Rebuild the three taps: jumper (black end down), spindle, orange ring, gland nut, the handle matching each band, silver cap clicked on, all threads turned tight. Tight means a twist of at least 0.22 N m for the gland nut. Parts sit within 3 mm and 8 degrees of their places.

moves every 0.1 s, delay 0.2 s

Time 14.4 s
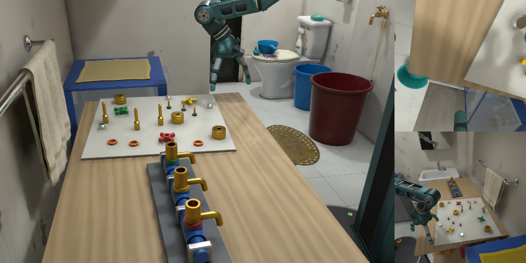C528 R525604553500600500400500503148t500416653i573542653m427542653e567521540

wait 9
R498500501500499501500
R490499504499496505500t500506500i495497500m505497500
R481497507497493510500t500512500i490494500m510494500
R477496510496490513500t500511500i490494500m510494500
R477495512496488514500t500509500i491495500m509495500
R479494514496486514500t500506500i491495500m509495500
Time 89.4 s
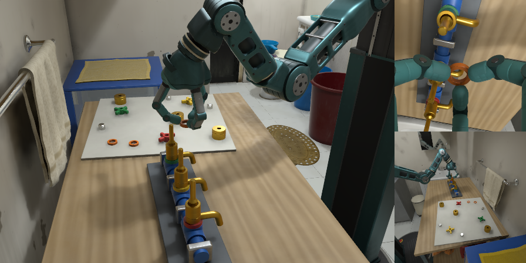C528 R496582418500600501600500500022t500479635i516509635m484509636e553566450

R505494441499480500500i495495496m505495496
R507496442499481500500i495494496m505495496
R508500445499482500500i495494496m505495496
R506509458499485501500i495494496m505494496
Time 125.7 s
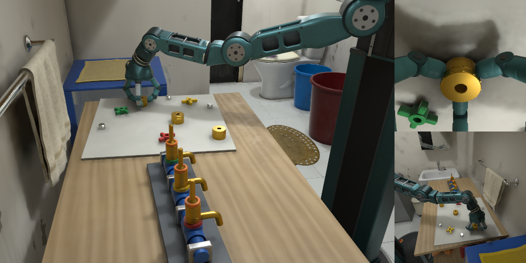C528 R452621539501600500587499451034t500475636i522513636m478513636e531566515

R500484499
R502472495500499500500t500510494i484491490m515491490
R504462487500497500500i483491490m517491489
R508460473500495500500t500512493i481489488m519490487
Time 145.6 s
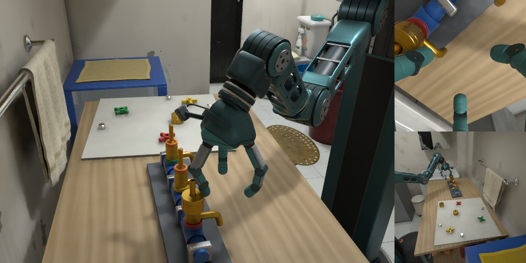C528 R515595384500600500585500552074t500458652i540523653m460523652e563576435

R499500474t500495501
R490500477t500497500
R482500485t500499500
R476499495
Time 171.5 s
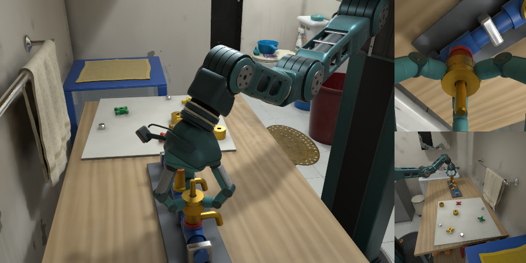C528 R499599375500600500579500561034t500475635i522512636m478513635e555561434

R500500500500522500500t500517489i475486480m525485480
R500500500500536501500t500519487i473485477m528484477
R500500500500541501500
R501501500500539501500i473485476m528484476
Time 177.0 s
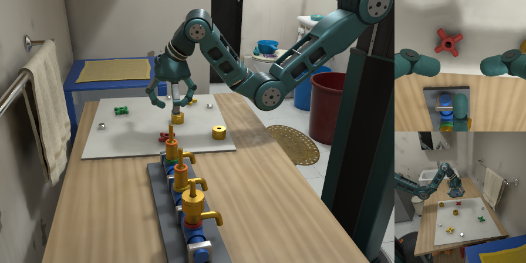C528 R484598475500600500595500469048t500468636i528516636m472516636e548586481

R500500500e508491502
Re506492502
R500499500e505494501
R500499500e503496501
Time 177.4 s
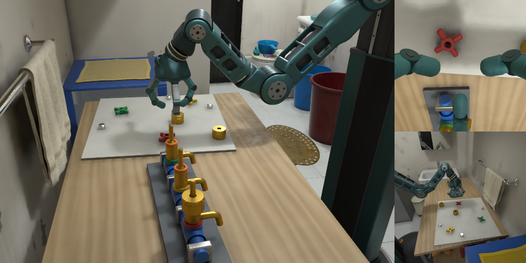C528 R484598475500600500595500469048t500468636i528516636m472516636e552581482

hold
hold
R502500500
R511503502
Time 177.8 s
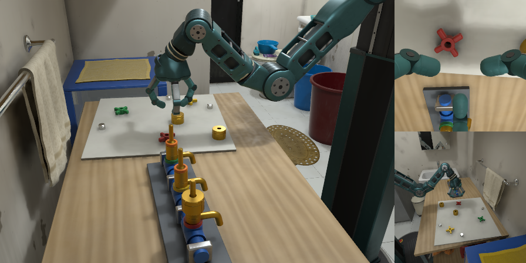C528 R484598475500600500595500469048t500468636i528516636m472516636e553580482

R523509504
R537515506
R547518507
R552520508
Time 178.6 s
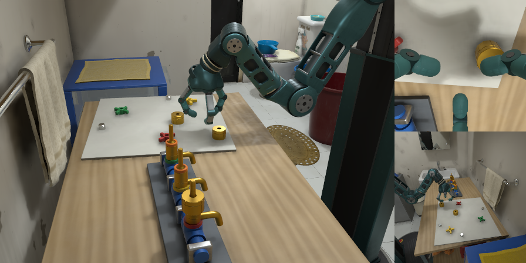C528 R509608479499600500595501468048t500468636i528516636m472516636e573594486

R505503501
R500501500500500499500
hold
R500499500
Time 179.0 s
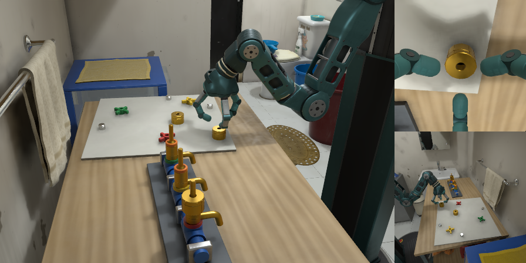C528 R517611480499600500595501468048t500468636i528516636m472516636e581598488

hold
R500505500
R500516500
R500523500t500504500i496497500m504497500
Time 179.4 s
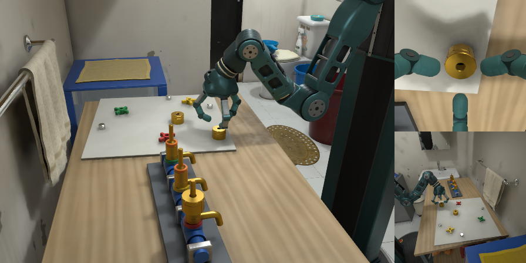C528 R517611480500600500595500468048t500468636i528516636m472516636e581597488

R500522500
R500516500
Rt500505500i496498500m504498500
Ri496498500m504498500
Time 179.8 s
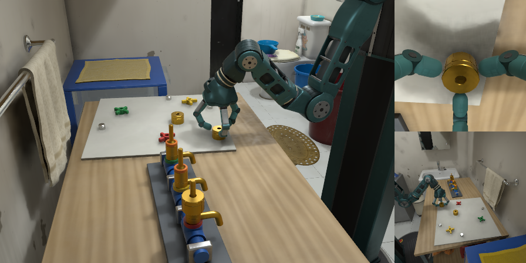C528 R517619480500600500595500468041t500471636i525514636m475514636e586599489

R500500500i499499500m502499500
Rt500504498i493496496m508496496
Rt500510494i485491490m515491490
Rt500514491i479488485m521488484
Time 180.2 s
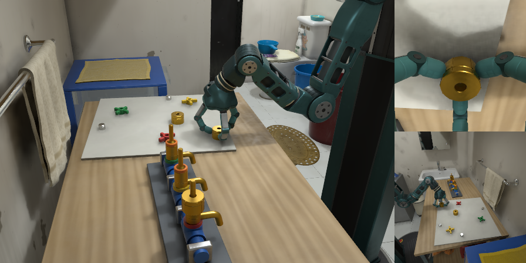C528 R517620480500600500595500468037t500474636i523513637m477513637e586599489

hold
R500498500500499500500m520489486
R500493500500498500500
R500484500500496500500
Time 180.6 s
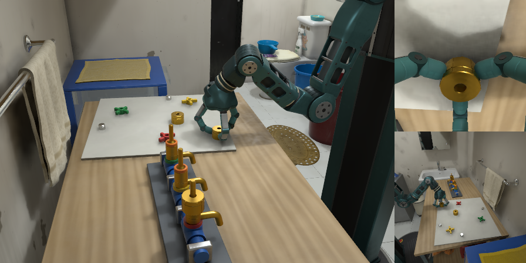C528 R517621480500600500595500468034t500475636i522513636m478513636e586599489

R500472499500493500500
R499461496500490500500
R495454486500487499500
R492452476500486499500
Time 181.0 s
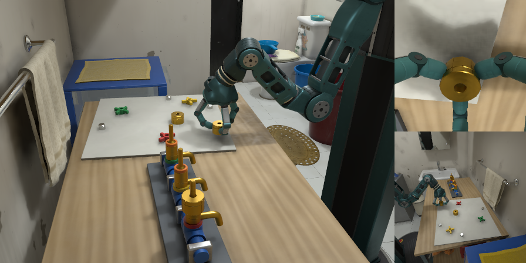C528 R517613480500600500597500475034t500475636i522513636m478513636e581597488

R489458464500485500500
R487467455500486500500
R485475450500491499500
R484481447500496500500
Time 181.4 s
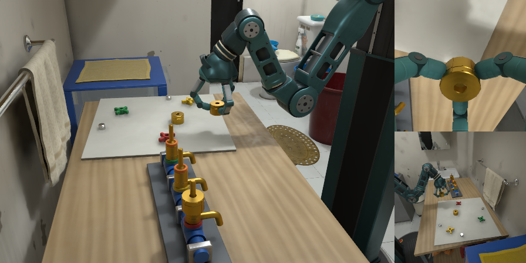C528 R514596471500600500600500493034t500475636i522513636m478513636e569591482

R484486446
R484490445
R483491445499501500500
R483492444499502500500
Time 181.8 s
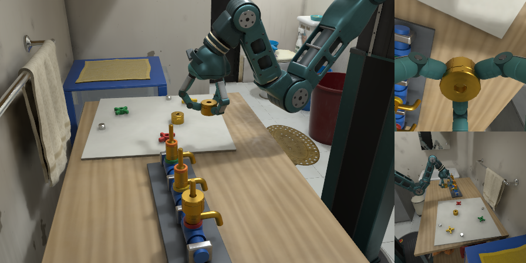C528 R507588450500600501600500501034t500475636i522513636m478513636e561582469

R483492445
R484492445
R484492446499501501500
R484493448
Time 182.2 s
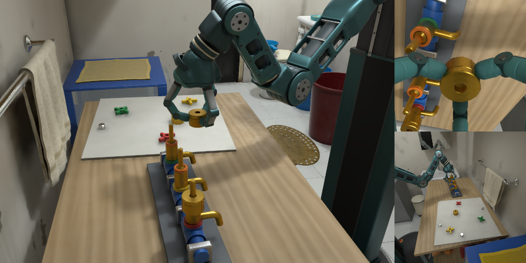C528 R500585427501600501600499500034t500475636i522513636m478513636e557571456

R487494458499501501500
R491495470
R494497485
R498499495
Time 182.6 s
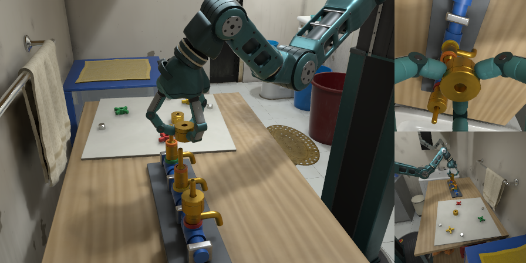C528 R494582406501600500600499499034t500475636i522513636m478513636e554557444

R499500500
hold
hold
hold
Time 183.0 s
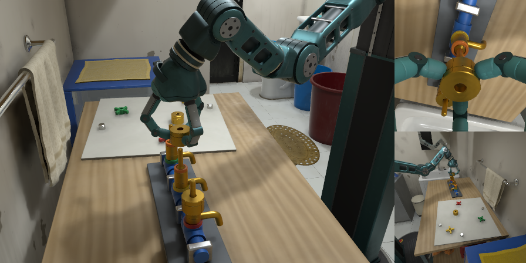C528 R493581402500600500600500498034t500475636i522513636m478513636e553554442

hold
hold
R500500501
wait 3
R500502500
R500505500501500501500
R500508501
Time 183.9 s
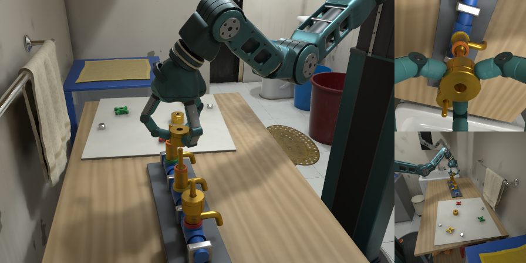C528 R493582402500600500600500498034t500475636i522513636m478513636e553554443

R501509500
R500510500
R500512500
R500514501
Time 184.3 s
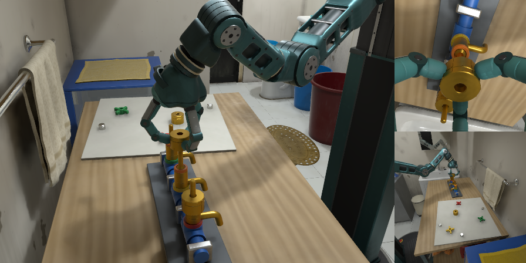C528 R493585402499600501600501498034t500475636i522513636m478513636e554556443

R500516500
R500518500
R501520500
R500520500
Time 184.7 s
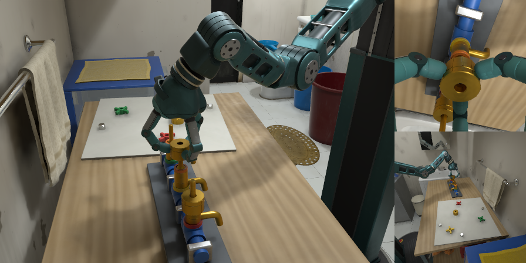C528 R493591402499600501600501498034t500475636i522513636m478513636e555559444

R500517500500503500500
R500510500500515500500
R500503500500528500500
R500501501500535500500t500514491i481489487m520489486
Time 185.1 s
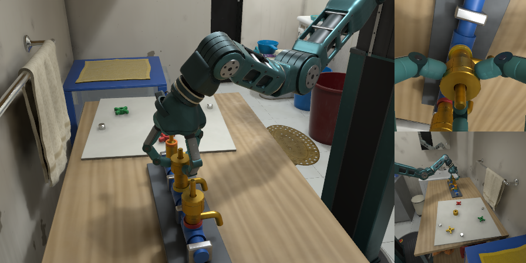C528 R493599402499600501600501495034t500475636i522513635m478513636e556560444

R500501501500536500500
R500501501500534500500
R500501500499532500500
R500501500500523500500
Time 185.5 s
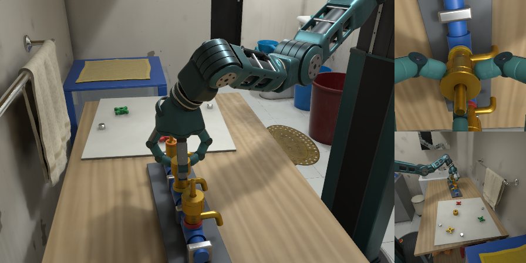C528 R493599402500600501586501449034t500475635i522513635m478513636e554549439

R500500501500511500500
hold
hold
Rt500512492i482490489m518490488
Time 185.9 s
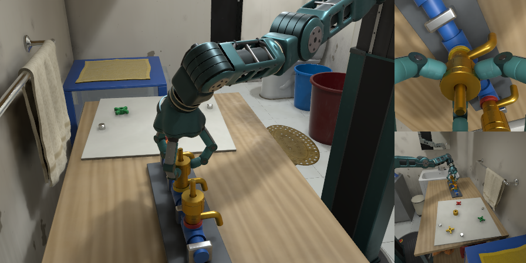C528 R493599402500600500570501428034t500475635i522513635m478513636e552540437

Rt500506497i491495496m509495496
Rt500499500i499500500m501500500
Ri501500500m499500500
Rt500498500i502501500m499501500
R500500500500498500500t500498500m499501500
R500500500500487500500t500496500i503502500m497502500
R500500500500476500500t500493504i508505506m491505506
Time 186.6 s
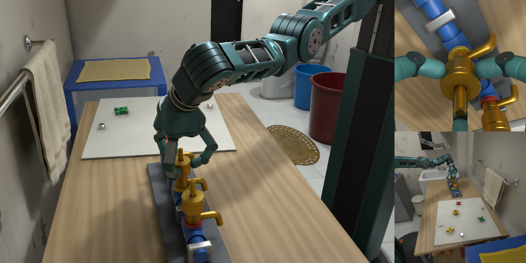C528 R493599402500600501570501429039t500473636i524514636m476514637e552540437

R500500500500469500500t500489512i512507514m487507514
R500499500500463500500t500486515i514508515m487508514
R500500500500454500500m492505509
R500501501500448500500t500494505
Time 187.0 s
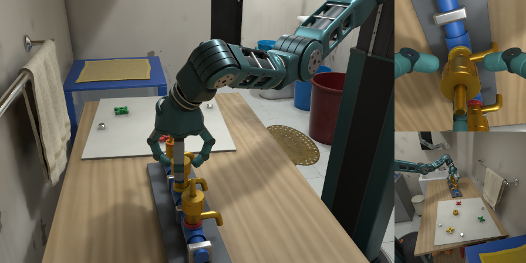C528 R493599402500600500593500463066t500461647i536521648m463521649e555555441

R500500500500445500500
R499497501500456500500
R499491500500477500500t500498500
R500488500500493500500
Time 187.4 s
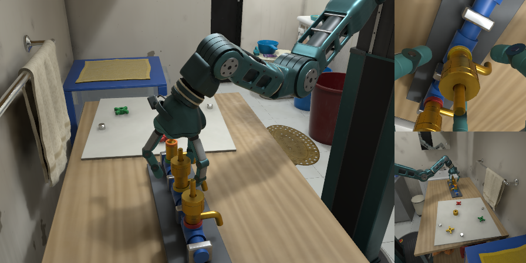C528 R493599402500600500595500532076t500455652i540523652m460523652e556565449

R501486499
R504489502
R508494507
R512499511
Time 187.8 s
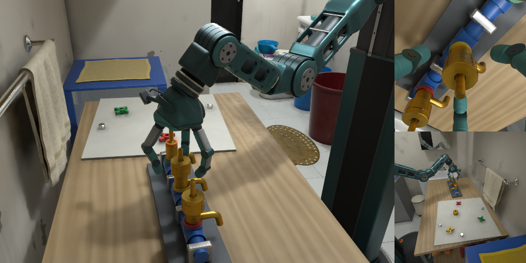C528 R493594402499600500592500539077t500454652i540523652m460523652e555564449

R513500513
R511500514
R508501514
R508501512t500503500
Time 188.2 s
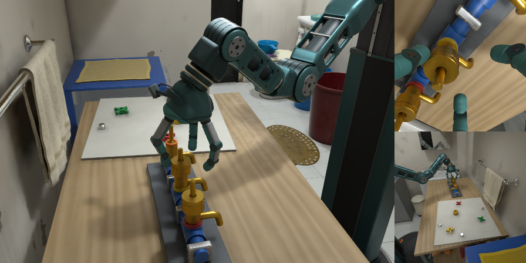C528 R498593407499600500592501538078t500452652i540523652m460523652e557568450

R509501511500500499500
R512501509t500506500
R515500506
R516500501t500507499
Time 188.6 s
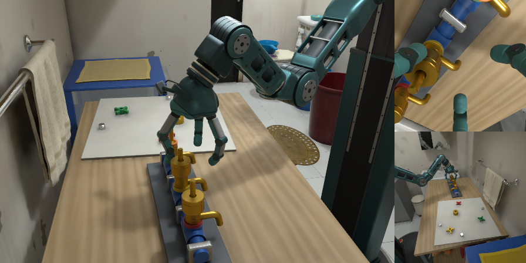C528 R501594412499600500593501538079t500450653i540523652m460523652e560573454

R517500497
R515500492t500504500
R513500488t500501500
R509501487t500498500
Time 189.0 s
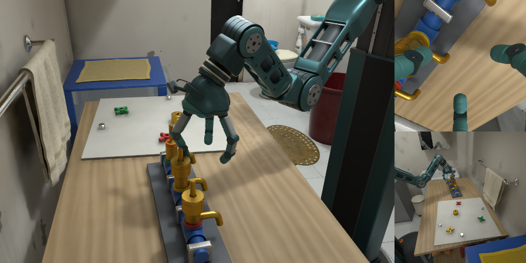C528 R507593412500600500592500538074t500457652i540523652m460523652e563576454

R506500485t500496500
R501500484
R496500484t500496501
R491500486
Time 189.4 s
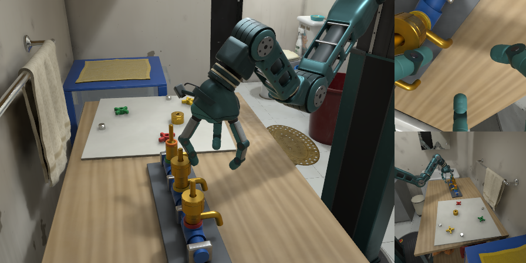C528 R510594407500600500592500538075t500456652i540523652m460523652e564575451

R487500489t500495501
R485501494t500494501
R483501499
R483501503t500494500
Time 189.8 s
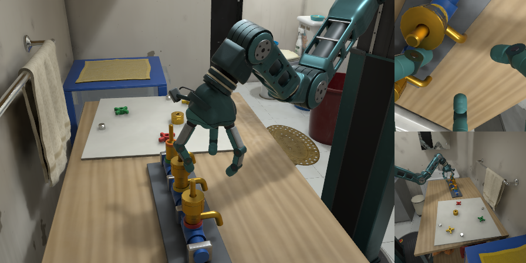C528 R507593401500600500592500539075t500456652i540523652m460523652e563571448

R485501507t500496500
R487501510
R489500512
R492500513t500503500
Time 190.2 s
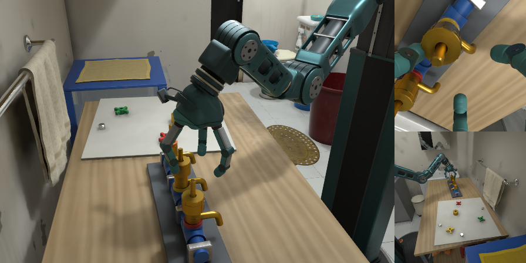C528 R502594402500600500592500539080t500449653i540523652m460523652e560568448

R496500514t500504500
R499500515t500505500
R502501514t500506499
R506501513t500506499
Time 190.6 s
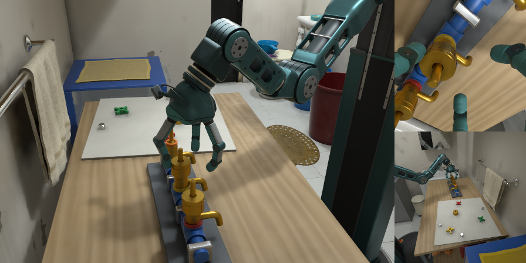C528 R498594407500600500592500538080t500449653i540523652m460523652e558569451

R509500512t500507499
R512500509t500507499
R515500506t500508500
R517500502
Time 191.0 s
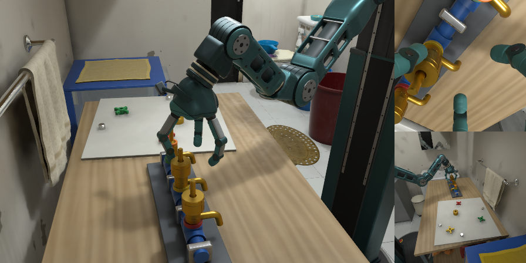C528 R501594412500600500593500538078t500452652i540523652m460523652e560573454

R517500497t500505500
R515500492
R513501490t500497500
R509501488t500495500
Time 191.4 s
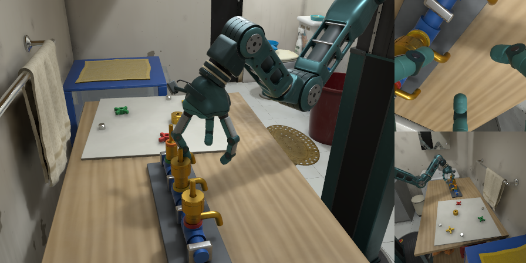C528 R507594412500600500592500538074t500458652i540523652m460523652e562575454

R505500485
R500499484
R496500484t500496500
R491501485t500495501
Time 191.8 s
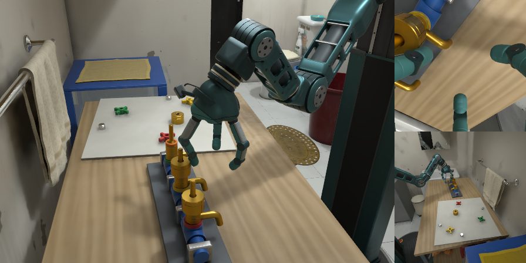C528 R510594406500600500592500538074t500457652i540523652m460523652e564574451

R487501489t500494501
R488501493
Rt500494501
R496500501
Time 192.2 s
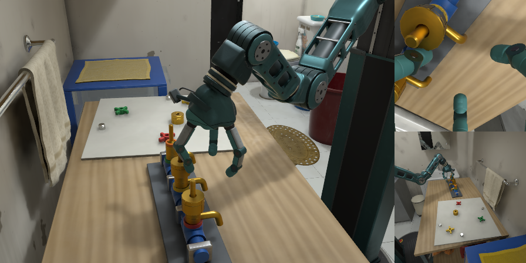C528 R507594401500600500592500539076t500455652i540523652m460523652e563571448

Rt500496500
hold
hold
R492500502
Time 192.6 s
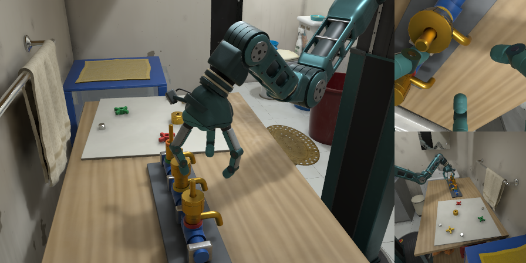C528 R506594401500600500592500539078t500452653i540523652m460523652e562570448

R487500503
R484500505t500499500
R485500508
R488500511t500501500
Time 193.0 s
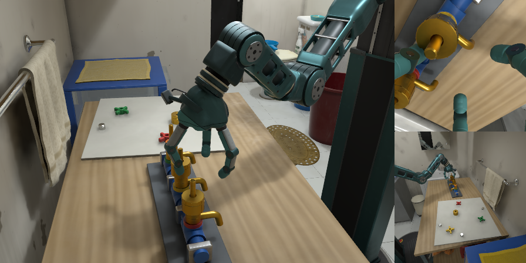C528 R503594401500600500592500539079t500451652i540523652m460523652e560569448

R490500513t500502500
R494500514t500504500
R497500515t500505500
R501500516t500506500
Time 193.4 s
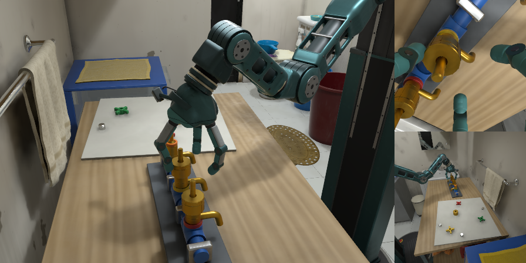C528 R499594405500600500592500539080t500449653i540523652m460523652e558569450

R504501515t500507500
R508501514
R511501512t500508499
R514501508t500508499
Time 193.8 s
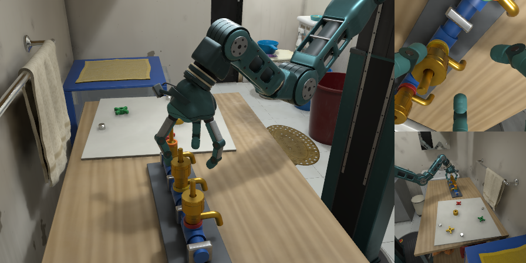C528 R499594410499600500592501538079t500450653i540523652m460523652e559572453

R516500504
R517500499t500506499
R516500496
R514501491t500500501
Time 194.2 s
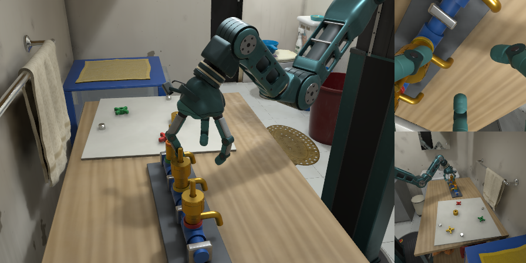C528 R505594413499600500593500538074t500458652i540523652m460523652e562575454

R511501489t500496500
R507500486t500495500
R504500485t500494500
R499500485
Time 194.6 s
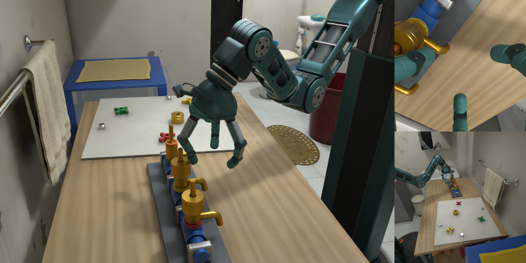C528 R510594409500600500592500538074t500458652i540523652m460523652e564576453

R494500485t500495501
R489500487
R486501491t500494501
R484501496
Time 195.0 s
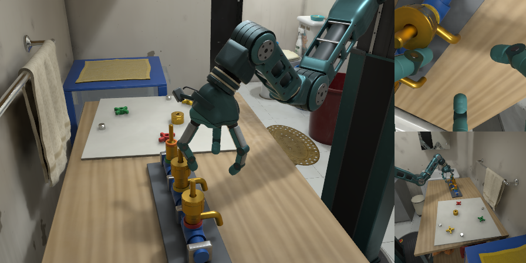C528 R509594402500600500592500538075t500456652i540523652m460523652e564572449

R483501501
R484500505t500496500
R485500508
R488500511t500499500
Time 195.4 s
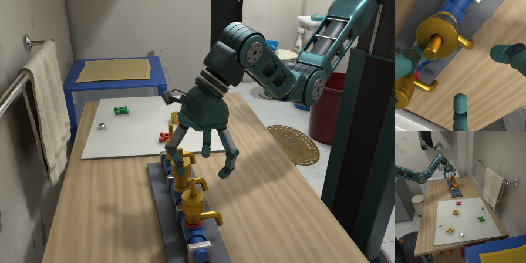C528 R504594401500600500592500539078t500452653i540523652m460523652e561569448

R490500513t500501500
R494500514t500503500
R497500514t500504500
R501501514t500505500
